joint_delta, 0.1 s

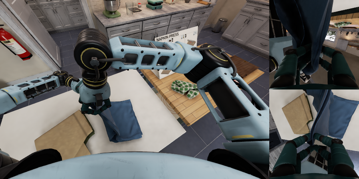R joints 93 0 -75 104 -79 86 -11, 266 146 309, -15 28 -95, 42 -85 -32, 0, tips 18 -10 130, 19 6 127, -19 5 128, -19 -5 128. L joints 72 66 -98 84 -10 89 -20, 394 205 229, -36 -93 -8, 93 -35 -7, 0, tips 18 8 128, 19 -8 129, -19 -10 130, -19 6 128. Torso joints 713. Base. Head 0 54. Camera 127 3 623, 58 0 -81, 0 -100 0

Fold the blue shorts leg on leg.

R541406492425502519526500t500522488i500473482m500473481r500527482 L469510511471530565428499t500482490i500529480m500532478r500471480 B500500500 E499500
